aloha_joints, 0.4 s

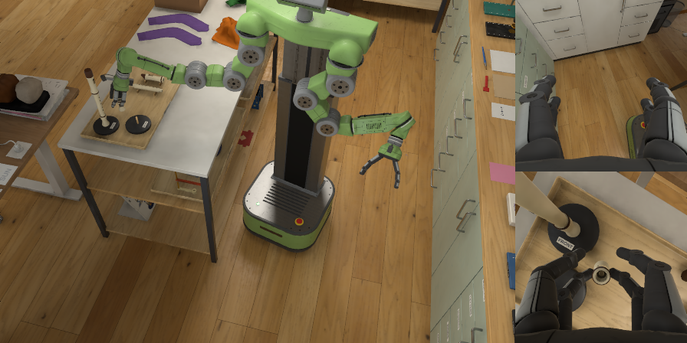R joints 68 26 49 36 43 -109 104, 353 -770 96, 26 -27 -93, -71 -71 1, 44, tips 18 -30 147, 18 30 146, -18 19 148, -18 -18 148. L joints 104 -49 75 84 118 -152 68, 204 462 80, 77 -1 -64, -4 -100 -3, 126, tips 18 74 147, 18 -74 147, -18 -74 147, -18 74 147. Torso joints 648. Base. Camera 1514 566 1607, -56 -29 -78, -46 89 1
[1.822, -0.858, 1.311, 1.473, 2.060, -2.656, 1.188, 1.00, 0.018, 0.074, 0.147, 0.018, -0.074, 0.147, -0.018, -0.074, 0.147, -0.018, 0.074, 0.147, 1.180, 0.453, 0.859, 0.623, 0.754, -1.909, 1.816, 0.35, 0.018, -0.030, 0.147, 0.018, 0.030, 0.146, -0.018, 0.019, 0.148, -0.018, -0.018, 0.148, 0.648, 0.000, 0.000, 0.000]

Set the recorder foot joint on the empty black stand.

[1.822, -0.857, 1.311, 1.473, 2.060, -2.656, 1.188, 1.00, 0.018, 0.074, 0.147, 0.018, -0.074, 0.147, -0.018, -0.074, 0.147, -0.018, 0.074, 0.147, 1.213, 0.462, 0.936, 0.581, 1.038, -2.135, 1.479, 0.35, 0.018, -0.030, 0.147, 0.018, 0.030, 0.147, -0.018, -0.003, 0.140, -0.018, 0.003, 0.140, 0.648, 0.000, 0.000, 0.000]
